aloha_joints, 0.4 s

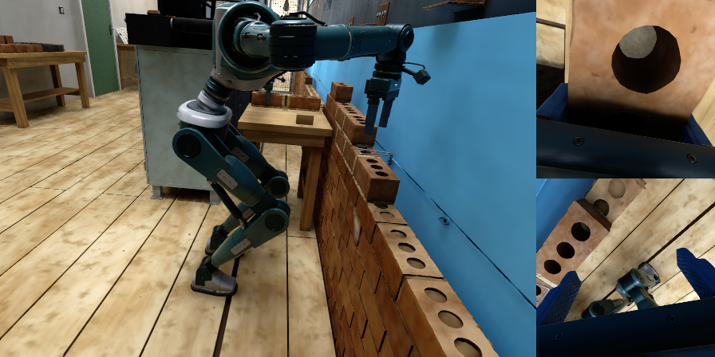R joints 83 73 -78 113 -90 96 -107, 402 -343 806, 0 0 -100, -54 -84 0, 110. L joints 128 106 -139 29 95 -76 -73, 68 815 654, 0 0 -100, 0 -100 0, 85. Torso joints 216. Base. Camera 149 -1144 979, -2 92 -40, 100 5 7
[2.242, 1.850, -2.424, 0.513, 1.656, -1.325, -1.270, 0.78, 1.454, 1.266, -1.360, 1.968, -1.563, 1.680, -1.872, 1.00, 0.216, 0.000, 0.000, 0.000]

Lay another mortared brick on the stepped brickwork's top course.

[2.051, 1.910, -2.229, 0.670, 1.587, -1.229, -1.180, 0.64, 1.454, 1.267, -1.360, 1.968, -1.563, 1.679, -1.872, 1.00, 0.216, 0.000, 0.000, 0.000]
